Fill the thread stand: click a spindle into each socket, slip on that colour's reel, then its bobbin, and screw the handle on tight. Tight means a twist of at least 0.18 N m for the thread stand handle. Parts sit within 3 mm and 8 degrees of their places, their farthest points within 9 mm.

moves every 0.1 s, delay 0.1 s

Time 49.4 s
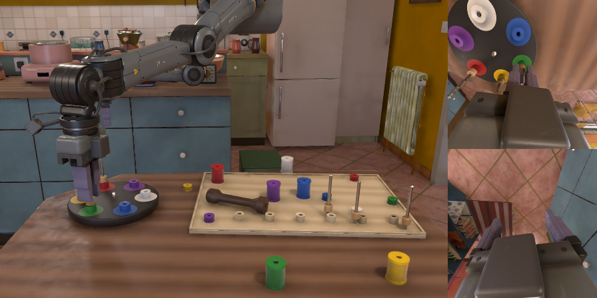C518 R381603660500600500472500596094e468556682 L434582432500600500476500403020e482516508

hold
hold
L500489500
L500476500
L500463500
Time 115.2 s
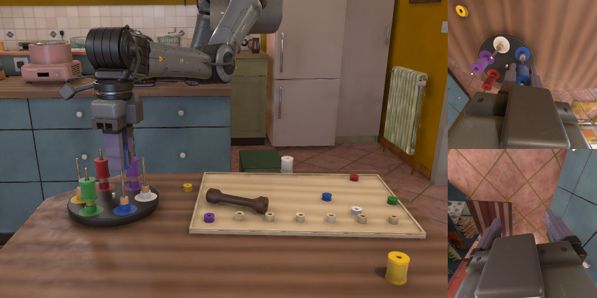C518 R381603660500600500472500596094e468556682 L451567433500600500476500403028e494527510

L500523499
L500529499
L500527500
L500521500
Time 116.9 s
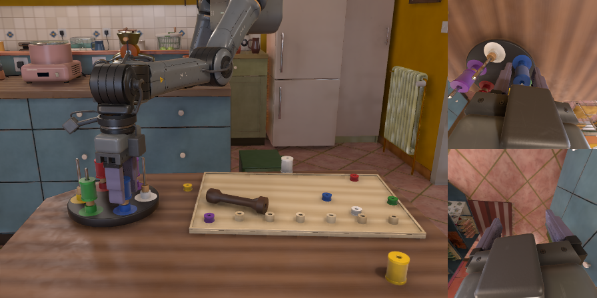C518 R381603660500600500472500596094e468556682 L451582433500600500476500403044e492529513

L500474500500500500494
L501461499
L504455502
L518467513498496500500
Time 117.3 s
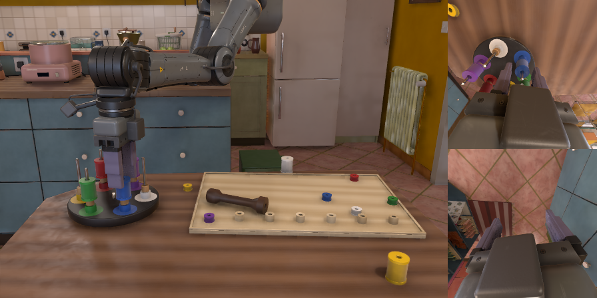C518 R381603660500600500472500596094e468556682 L452569433500600500476499403038e495528510

L534486524496492501500e535532517
L541501530495488502500
L542506528494485503500
L540507526494483503500
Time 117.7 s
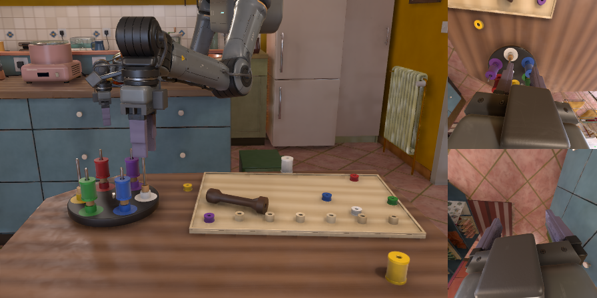C518 R381603660500600500472500596094e468556682 L466563443498600492490492401038e512542519

L540507526495483504500
L541508527496483504500
L541509528497483503500
L540508527498483503500
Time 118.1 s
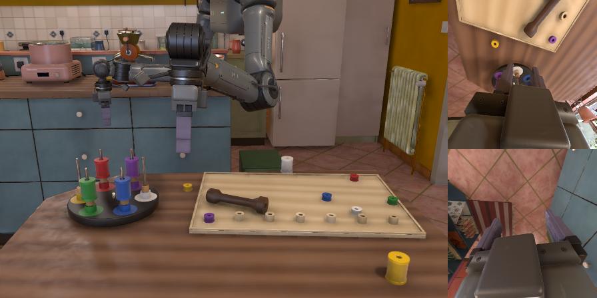C518 R381603660500600500472500596094e468556682 L483566455495598483516484403038e531551532

L540508527499483503500
L541508528501483503500e529508534
L541507529502483502500e519509538
L539507528503484502500e506510542
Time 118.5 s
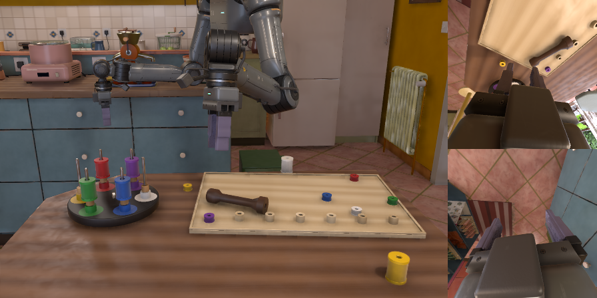C518 R381603660500600500472500596094e468556682 L501569467494598481541485410038e543555547

L537507527504485502500e496509542
L533506524503486501500e499505536
L530505521501487500500
L529505519499488500500
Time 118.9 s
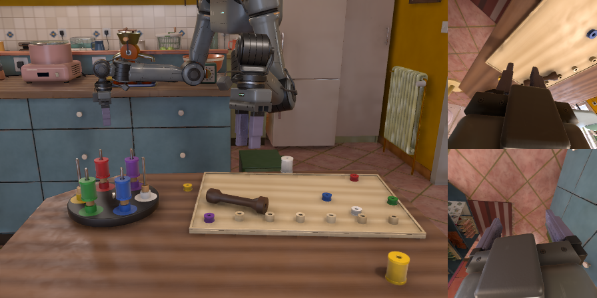C518 R381603660500600500472500596094e468556682 L517571478496599484561490421038e544557564

L528505519499489500500
L529505520501489499500
L528505519502489499500
L521505514502492499500
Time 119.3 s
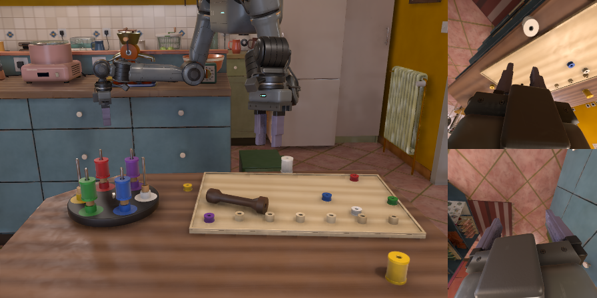C518 R381603660500600500472500596094e468556682 L530573487499599484574490433038e549556575

L512505510503496499500
L507504507504498500500e498501503
L507504506504498500500e490503503
L508502503504498500500e476506503
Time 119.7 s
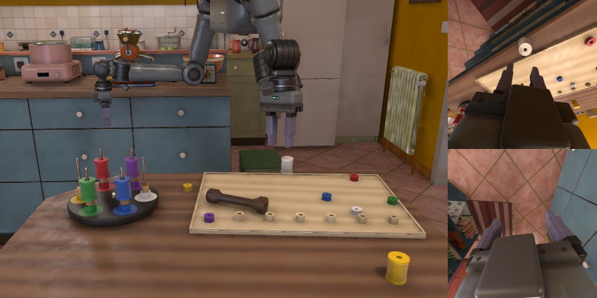C518 R381603660500600500472500596094e468556682 L536575491500599488578492438038e547556578

L509500501503497500500e446510502
L507505506504497500500e426508502
L504516511506499500500e448503502
L505522510507499500500e482500501
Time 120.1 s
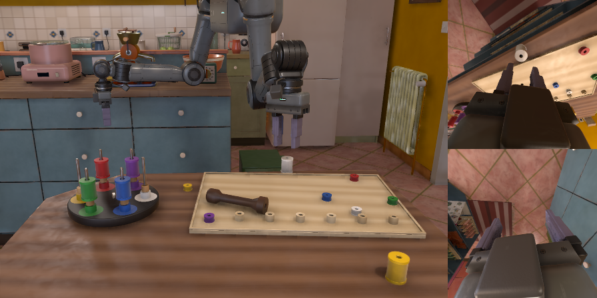C518 R381603660500600500472500596094e468556682 L539576492500600493580496440038e528559578

L506515505505499500500e498501500
Le501500500
hold
hold
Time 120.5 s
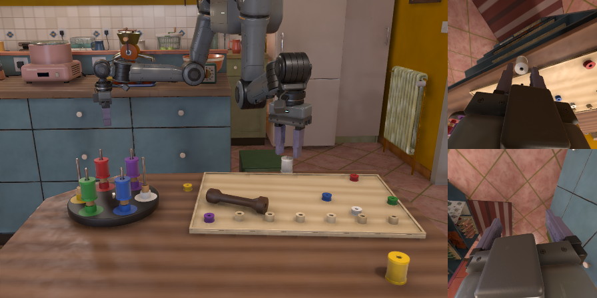C518 R381603660500600500472500596094e468556682 L541583495500600500581500441038e523559578

L500509500
L499519500
L499525501
L500524501500500500486
